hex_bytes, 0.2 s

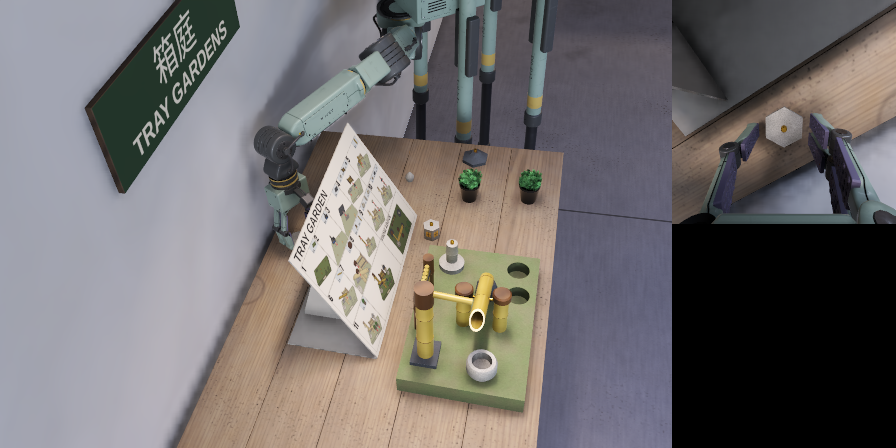R -205 1204 1226, 8 99 -8, -73 0 -68, 63. Base. Camera 2091, -7 69 72, 100 10 0

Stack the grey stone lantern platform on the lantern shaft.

7F7801826800800800796800800800
